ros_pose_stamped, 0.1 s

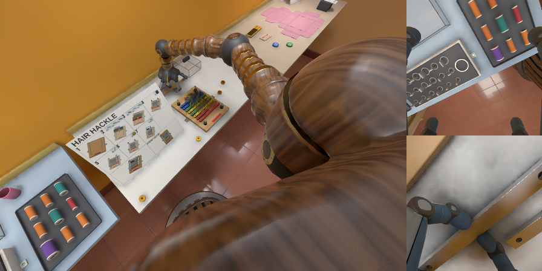R 844 -299 7, 0 0 -100, 96 27 0, 18, tips 0 -19 161, 136 0 166, 0 19 162, -137 0 165. L 414 621 335, 0 0 -100, 50 -87 0, 195, tips 0 110 179, 110 0 179, 0 -110 179, -110 0 179. Base. Camera 91 -35 766, 40 -27 -88, -56 -83 0
right_pose: {position: {x: 0.8438, y: -0.2987, z: 0.0065}, orientation: {x: 0.602, y: 0.798, z: 0.002, w: 0.000}}
right_gripper: {position: 0.0179}
right_thumb: {thumb_x: 0.0000, thumb_y: -0.0188, thumb_z: 0.1614}
right_index: {index_x: 0.1357, index_y: 0.0001, index_z: 0.1659}
right_middle: {middle_x: 0.0000, middle_y: 0.0187, middle_z: 0.1615}
right_ring: {ring_x: -0.1367, ring_y: 0.0001, ring_z: 0.1654}
left_pose: {position: {x: 0.4138, y: 0.6211, z: 0.3355}, orientation: {x: 0.966, y: 0.258, z: 0.000, w: 0.002}}
left_gripper: {position: 0.1954}
left_thumb: {thumb_x: 0.0000, thumb_y: 0.1097, thumb_z: 0.1788}
left_index: {index_x: 0.1098, index_y: 0.0000, index_z: 0.1788}
left_middle: {middle_x: 0.0000, middle_y: -0.1098, middle_z: 0.1788}
left_ring: {ring_x: -0.1098, ring_y: 0.0000, ring_z: 0.1788}
base: {forward: 0.0000, left: 0.0000, turn_left: 0.000}

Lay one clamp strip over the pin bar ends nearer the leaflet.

right_pose: {position: {x: 0.8433, y: -0.2985, z: 0.0262}, orientation: {x: 0.602, y: 0.798, z: 0.002, w: 0.000}}
right_gripper: {position: 0.0029}
right_thumb: {thumb_x: 0.0000, thumb_y: -0.0044, thumb_z: 0.1502}
right_index: {index_x: 0.1281, index_y: 0.0001, index_z: 0.1706}
right_middle: {middle_x: 0.0000, middle_y: -0.0047, middle_z: 0.1422}
right_ring: {ring_x: -0.1291, ring_y: 0.0001, ring_z: 0.1710}
left_pose: {position: {x: 0.4136, y: 0.6212, z: 0.3356}, orientation: {x: 0.966, y: 0.258, z: 0.000, w: 0.002}}
base: {forward: 0.0002, left: -0.0001, turn_left: 0.000}
